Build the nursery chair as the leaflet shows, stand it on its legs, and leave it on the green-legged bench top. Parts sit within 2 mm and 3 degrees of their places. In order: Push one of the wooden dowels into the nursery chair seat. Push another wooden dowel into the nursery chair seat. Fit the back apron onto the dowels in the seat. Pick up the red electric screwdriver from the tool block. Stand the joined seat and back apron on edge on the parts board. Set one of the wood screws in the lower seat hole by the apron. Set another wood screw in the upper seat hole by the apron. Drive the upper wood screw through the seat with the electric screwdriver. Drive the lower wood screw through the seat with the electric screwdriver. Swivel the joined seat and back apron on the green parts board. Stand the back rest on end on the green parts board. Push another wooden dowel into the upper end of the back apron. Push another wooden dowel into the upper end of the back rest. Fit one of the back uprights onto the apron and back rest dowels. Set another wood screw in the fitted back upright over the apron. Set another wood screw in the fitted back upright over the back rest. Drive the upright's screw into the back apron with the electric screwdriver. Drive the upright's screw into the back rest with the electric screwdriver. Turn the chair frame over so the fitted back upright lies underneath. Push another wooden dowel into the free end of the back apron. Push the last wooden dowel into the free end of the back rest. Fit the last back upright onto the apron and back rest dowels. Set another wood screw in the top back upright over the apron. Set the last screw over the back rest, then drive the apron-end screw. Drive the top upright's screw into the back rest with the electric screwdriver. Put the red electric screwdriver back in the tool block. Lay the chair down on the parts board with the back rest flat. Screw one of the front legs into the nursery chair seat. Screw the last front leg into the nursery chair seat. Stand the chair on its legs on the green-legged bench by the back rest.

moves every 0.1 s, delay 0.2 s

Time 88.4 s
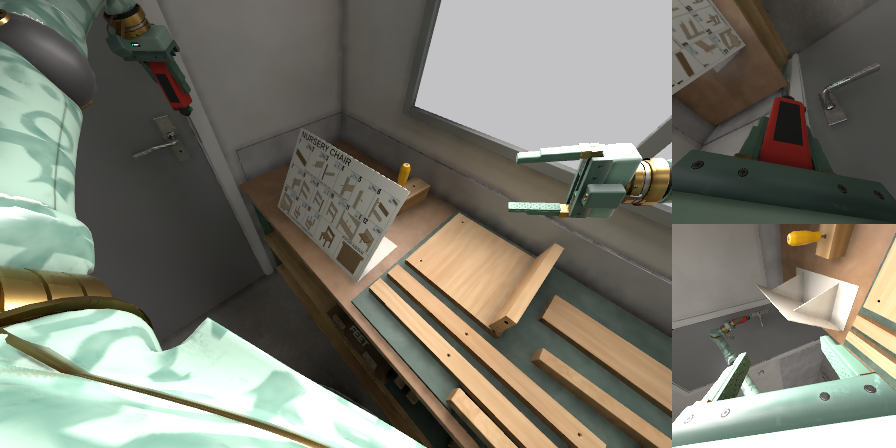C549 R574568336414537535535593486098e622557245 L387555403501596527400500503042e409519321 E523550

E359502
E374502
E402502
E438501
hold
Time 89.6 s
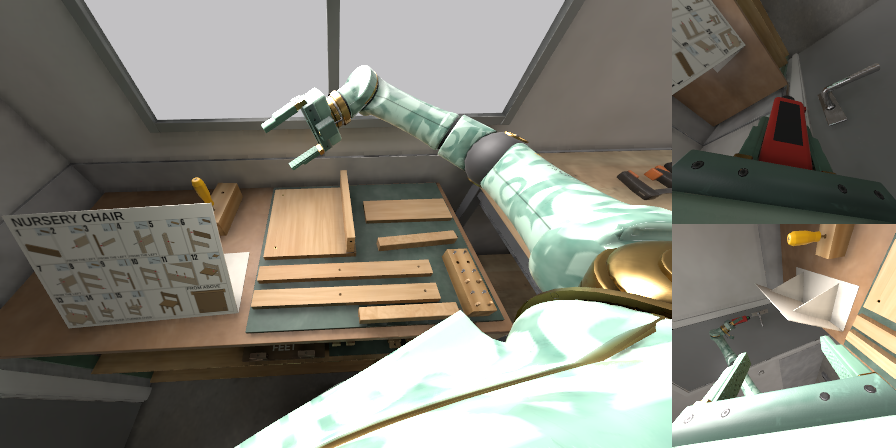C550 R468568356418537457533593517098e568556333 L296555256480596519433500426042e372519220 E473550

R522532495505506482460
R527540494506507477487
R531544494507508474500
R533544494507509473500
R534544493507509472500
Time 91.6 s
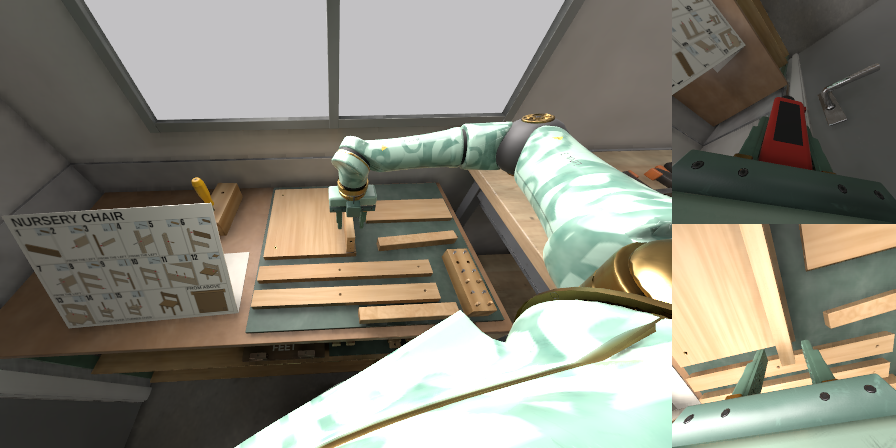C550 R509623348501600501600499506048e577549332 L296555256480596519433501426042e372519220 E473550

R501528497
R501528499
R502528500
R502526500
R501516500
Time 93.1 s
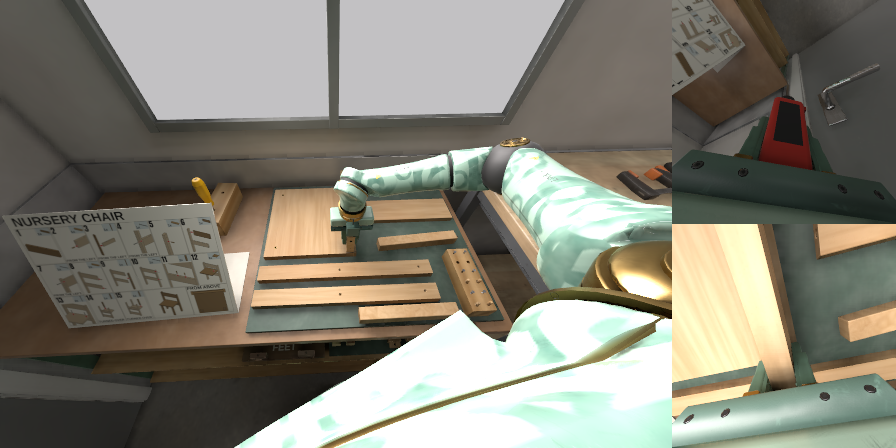C550 R509640347500600501600500507022e575558331 L296555256480596519433501426042e372519220 E473550

hold
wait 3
R501485504
R500470508
R498456512
R497452514
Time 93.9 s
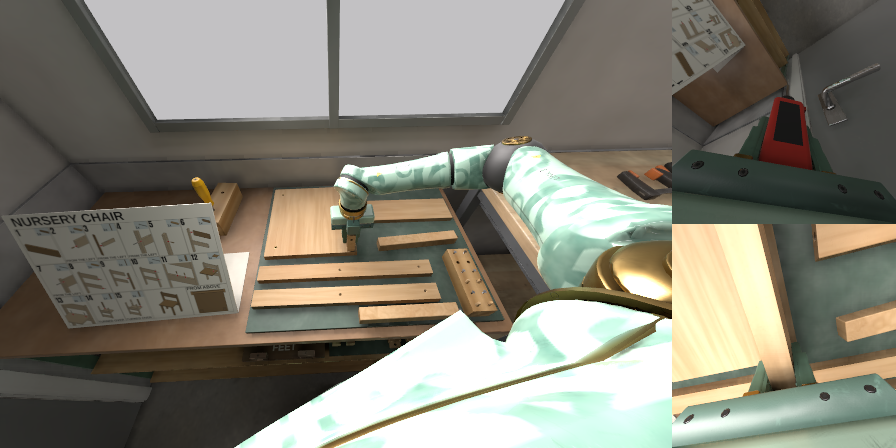C550 R510637348501600499600499508022e576558331 L296555256480596519433500426042e372519220 E473550

R497450517
R497447519
R496448522
R496452523504500504500
R496457528
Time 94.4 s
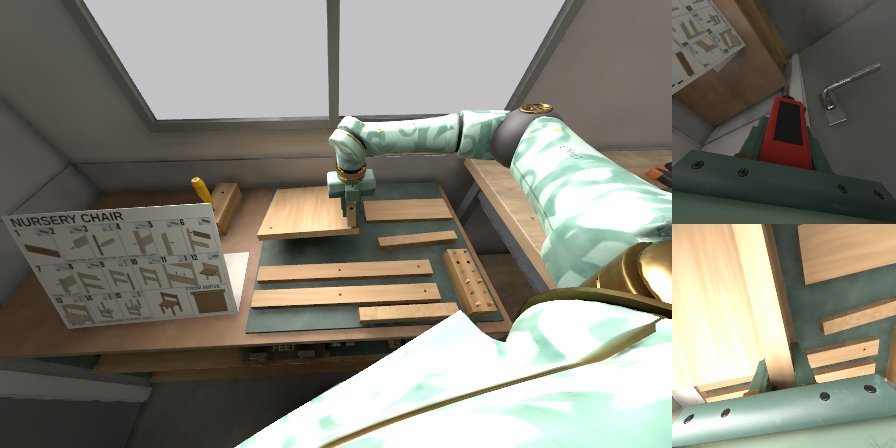C550 R509615356505600498600495507022e574546333 L296554256480596518433500426042e372519220 E473550

R497460531
R497464534
R496467536
R496469535505500506500
R497472533
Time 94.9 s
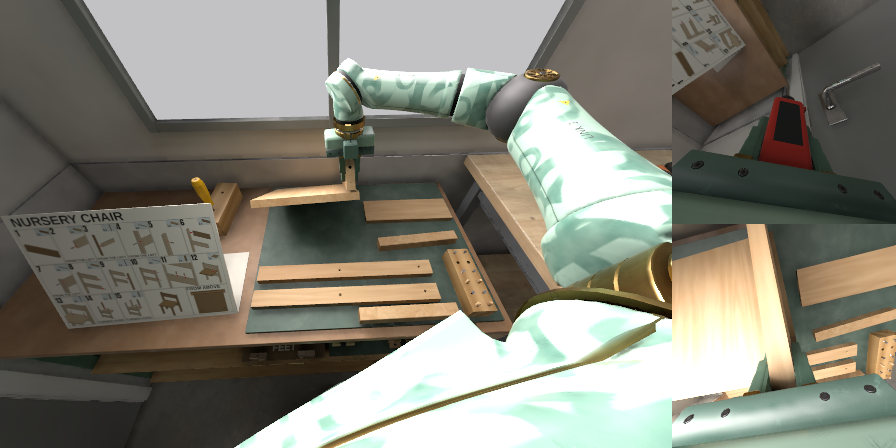C550 R508597371506600497600494507022e568536335 L296555256480596518433500426042e372519220 E473550

R499473520
R499471506
R499469495
R499470490
R500479492
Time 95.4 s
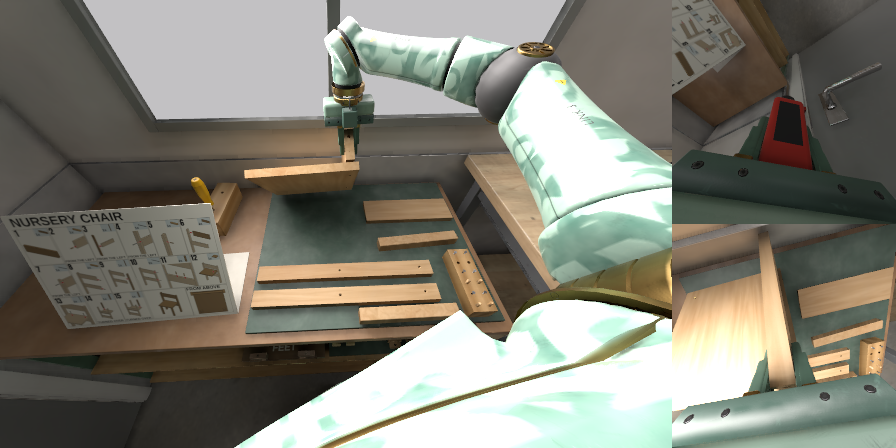C550 R507584380506600499600494507022e561529335 L296555256480596518433500426042e372519219 E473550

hold
hold
R499495500502501506500
R499494499502500507500
hold
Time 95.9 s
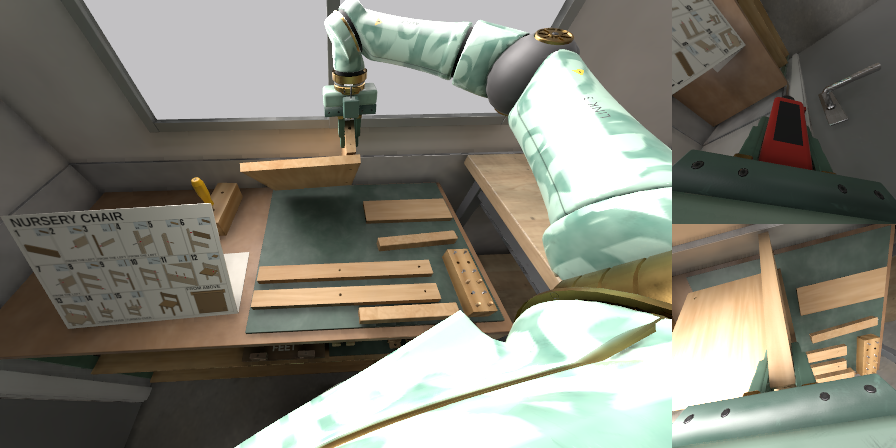C550 R507579379505600500600495507022e563525335 L296555256480596518433500426042e372519220 E473550

R500494499502500505500
hold
R499494499503500506500
R499494499
R499494499502500506500
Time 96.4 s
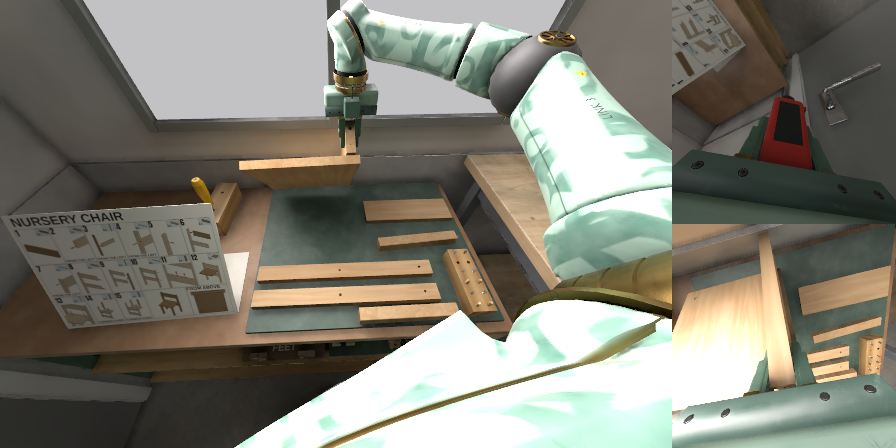C550 R507579379503600501600497507022e565526335 L296555256480596518433500426042e372519220 E473550

hold
R499495497
R500500487501501505500
R501505477499502505500
R500500481494505505500
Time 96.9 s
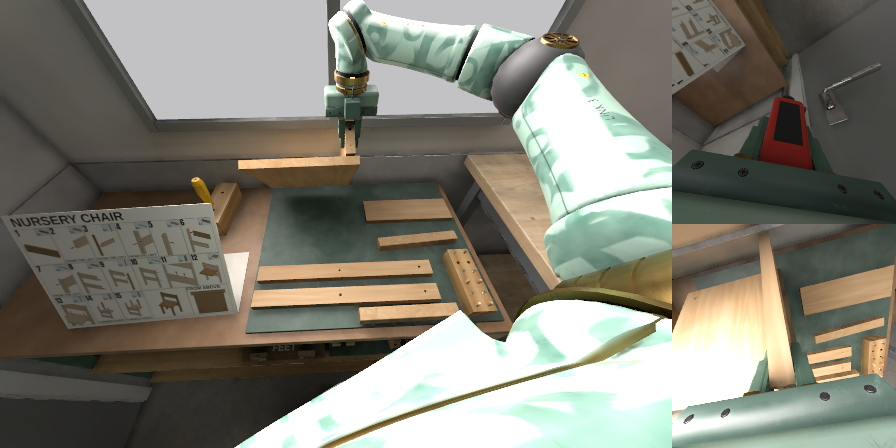C550 R507579378501600501600498506022e566526335 L296555256480596518433500426042e373519220 E473550

R498490492491509506500
R496484499490512507500
R496485499490513507500
R498486495490512506500
R498488492491512506500
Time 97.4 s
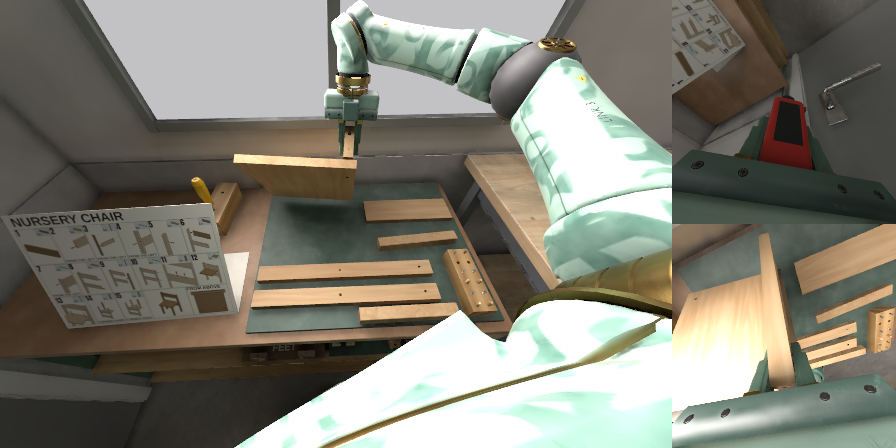C550 R507579372499599485600500491022e566527335 L296555256480596518433500426042e373519220 E473550

R497489490491511508500
R497490489490511509500
R497490488489512509500
R497492487489512508500
R497494488490511509500
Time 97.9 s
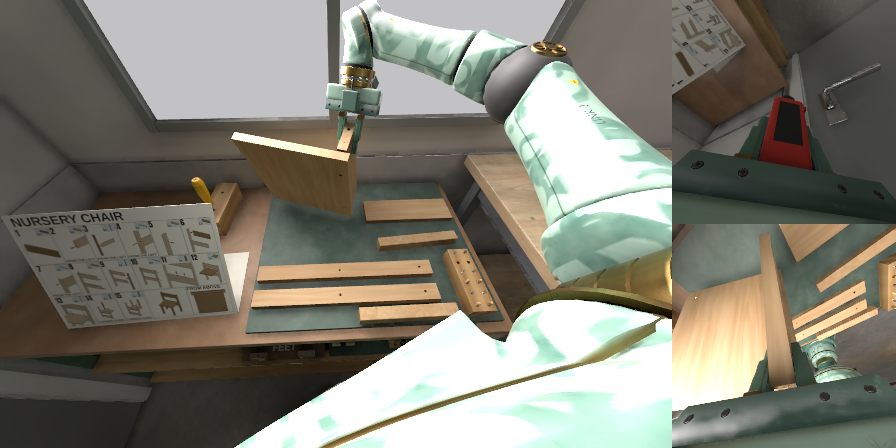C550 R506576367489593466595500469022e564529335 L296555256480596518433500426042e372519220 E473550

R497496488490511510500
R497505490492510510500
R498515492494508509500
R501523497496504508500
R503524503498501507500
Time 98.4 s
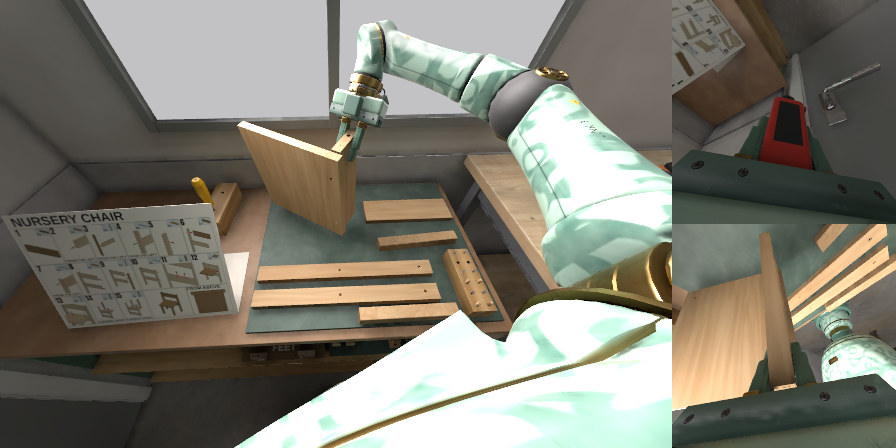C550 R504579362472584454586501449022e569535335 L296555256480596519433500426042e372519220 E473550

R506516510497500508500
R508506513495500509500
R507503510
hold
L501498499
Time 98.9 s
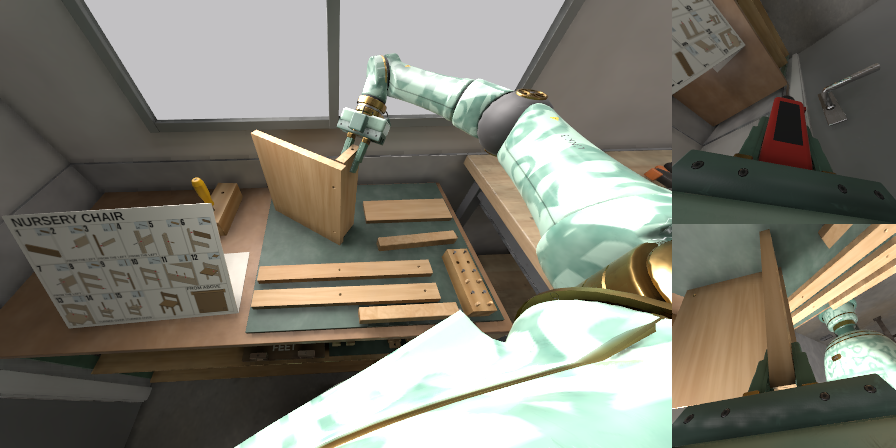C550 R506588365465577447585501447022e568542335 L296555256480596519433500426042e372519220 E473550

hold
R500501500
hold
hold
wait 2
R499505499500500500524
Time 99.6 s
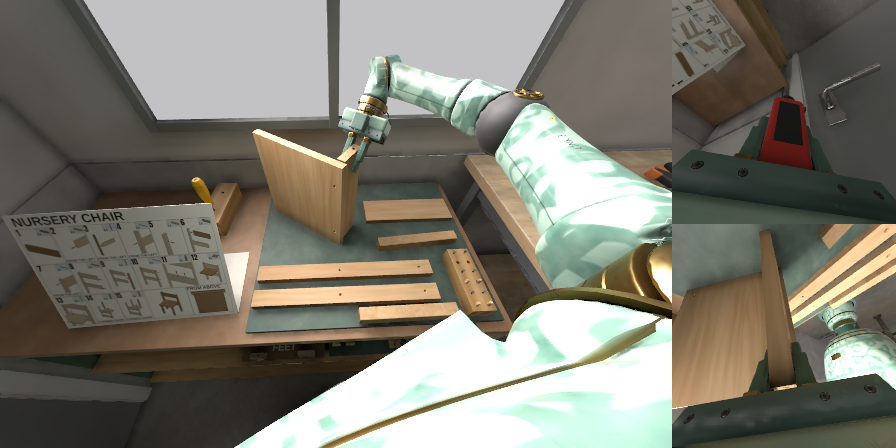C550 R506588366465577446584501446022e567542335 L296555256480596519433500426042e372519220 E473550

hold
hold
hold
R502499500
R504493504
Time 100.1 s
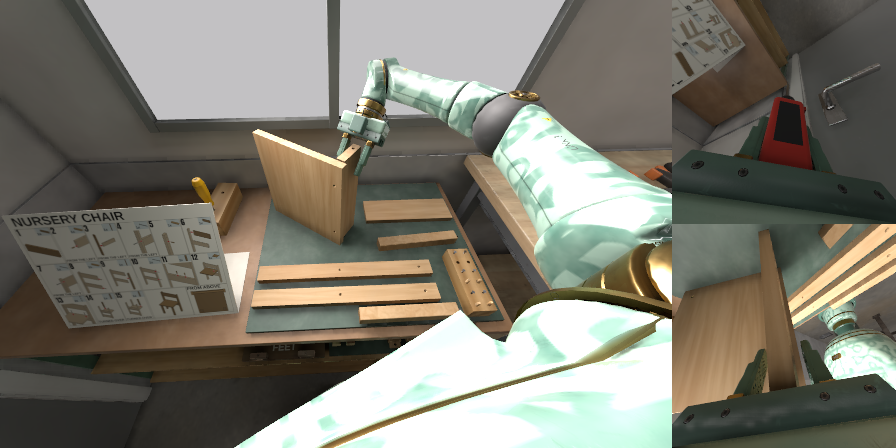C550 R506589366466577446584500446046e566542336 L296555256480596519433501426042e372519220 E473550

R507485509
R509479513
R510478514
R510479513
R508481512
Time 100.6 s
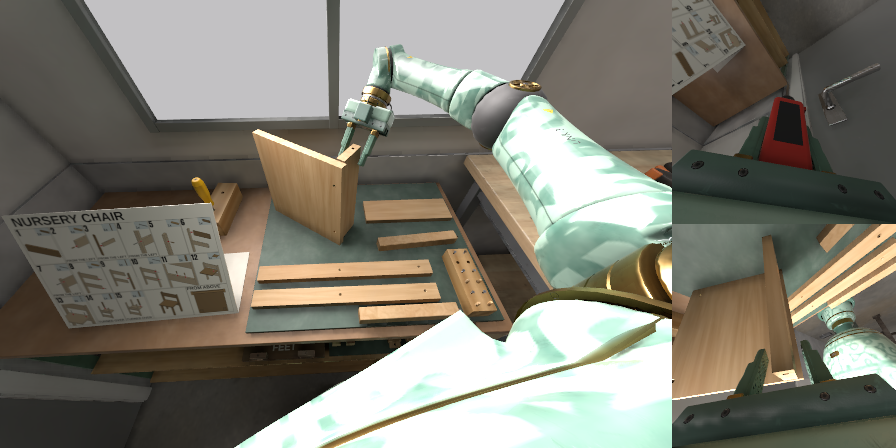C550 R509583370465577446584501446046e565539336 L296555256480596519433500426042e372519220 E473550

R506486509
R504492505
hold
R501498500
hold
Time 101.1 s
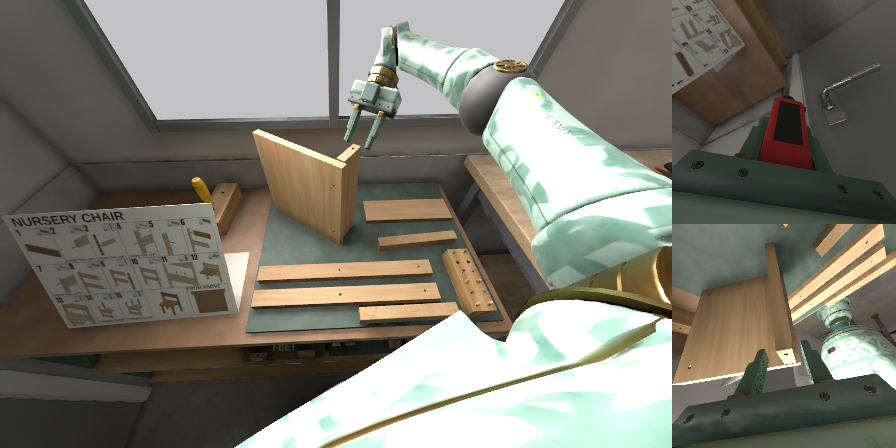C550 R512576375465577446584501446046e557534337 L296555256480596519433500426042e372519220 E473550

hold
R501500499
hold
R505498498501499500474
R518491494501497500500
R532483490501494500500
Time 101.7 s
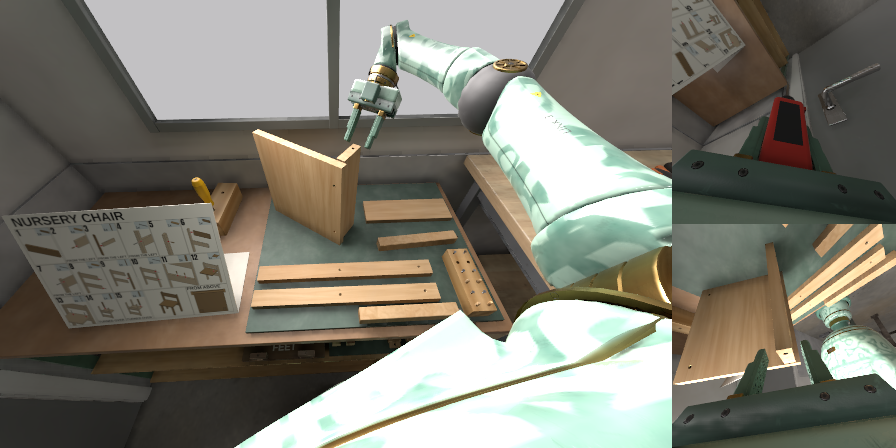C550 R512576375466577446585500447046e557533337 L296555256480596519433500426042e372519220 E473550

R542478487502492499500
R547478485502491498500
R550483482502490498500
R551491481502490499500
R551503479501490499500
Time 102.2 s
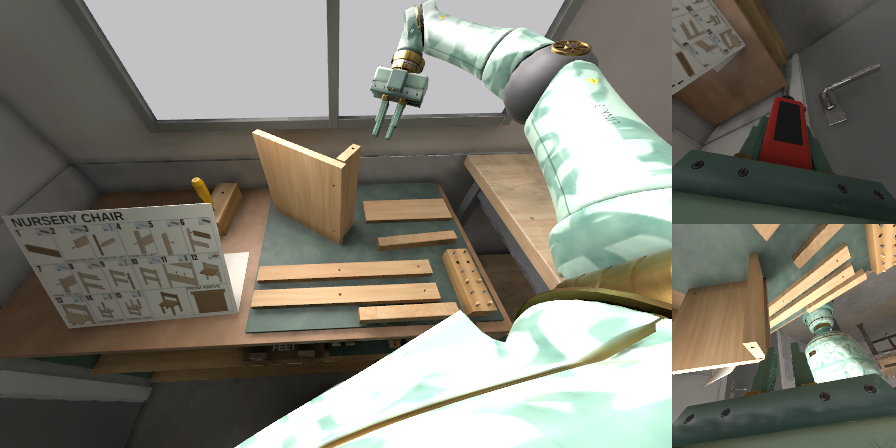C550 R528568370473579445590500456020e572527334 L296555256480596519433501426042e372519220 E473550

R550514478501490499500
R547522478501490499500
R544527479501490499500
R541532479501490499500
R538536480501491499500
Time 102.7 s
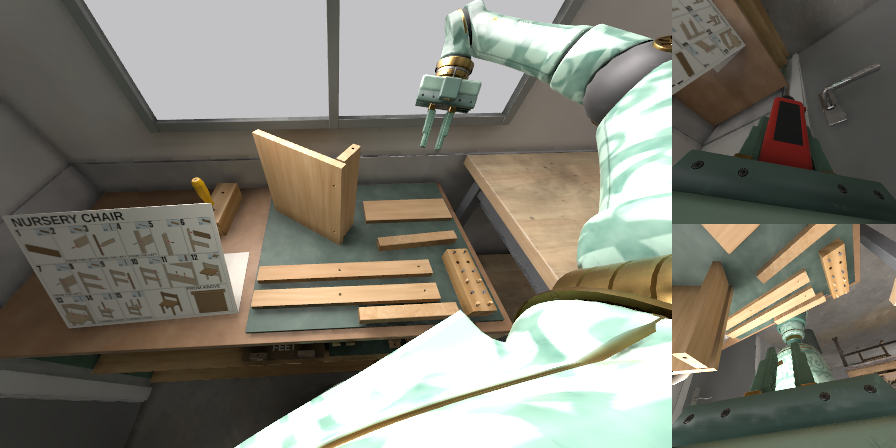C550 R554571360484581444596500472020e594526325 L296555256480596519433501426042e372519220 E473550

R534539481500492500500
R531542482500493500500
R528544483501494500500
R526545484501494500500
R525545484501494500500
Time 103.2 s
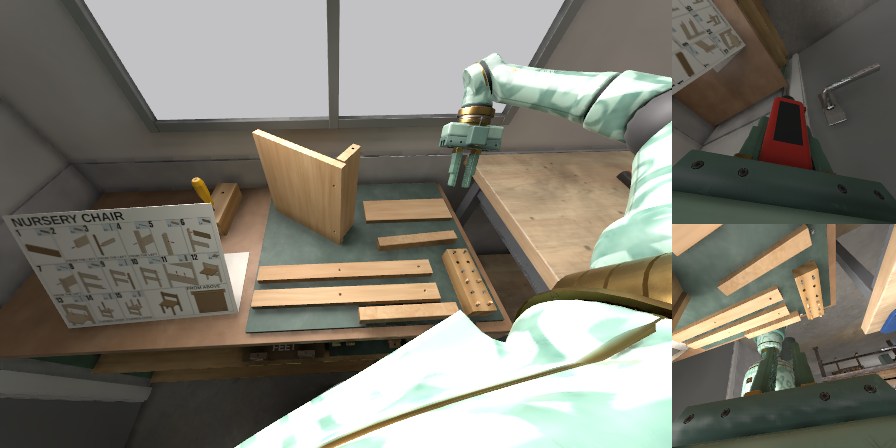C550 R573590350493581442599500488020e607533316 L296555256480596519433501426042e372519220 E473550

R525546484500494499500
R525545484501494499500
R523543485501494500500
R520537487501495500500
R516529490501496500500
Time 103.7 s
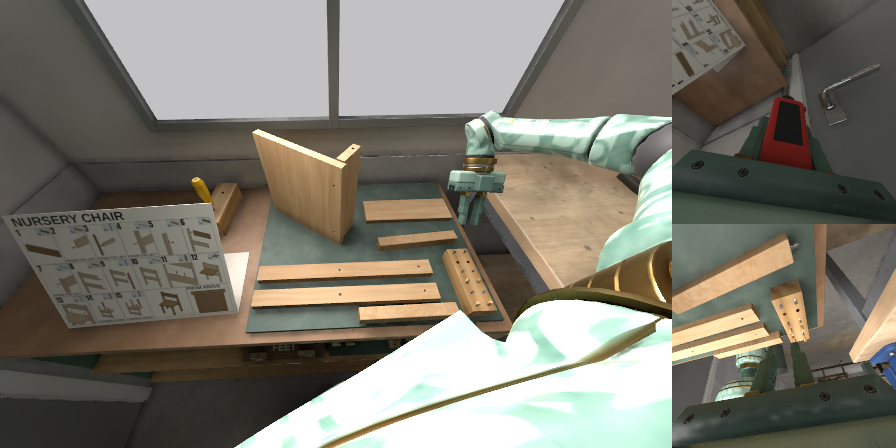C550 R586614341500582442600500499020e612540311 L296555256480596519433501426042e372519220 E473550

R510517494
R505507497500499500500
R502502499
hold
hold
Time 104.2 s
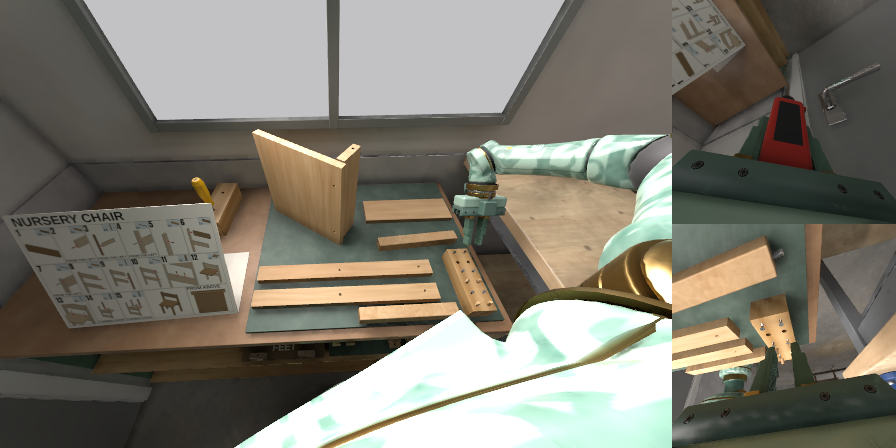C550 R593627337503582442600500505020e612543311 L296555256480596519433500426042e372519220 E473550

R501509499
R502518498
R502520499
R501516500501500500500
R501514500
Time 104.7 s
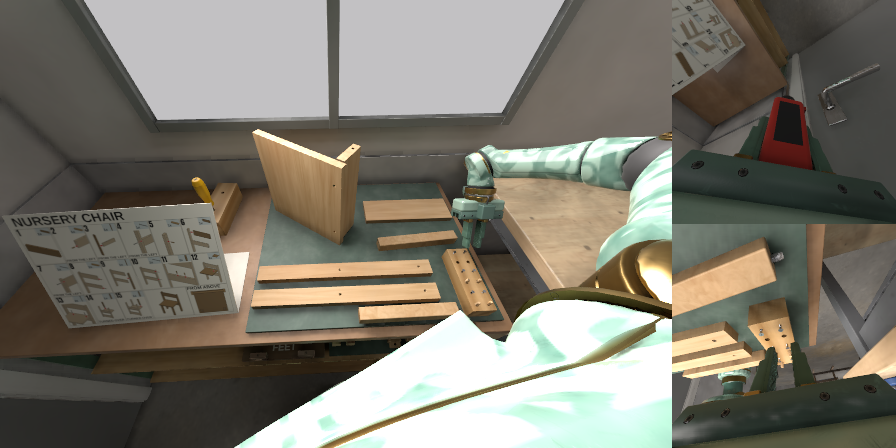C550 R593631336503582442600500505020e611544312 L296555256480596519433501426042e372519221 E473550

R501512499
R501508500
hold
hold
R500499499500500500497
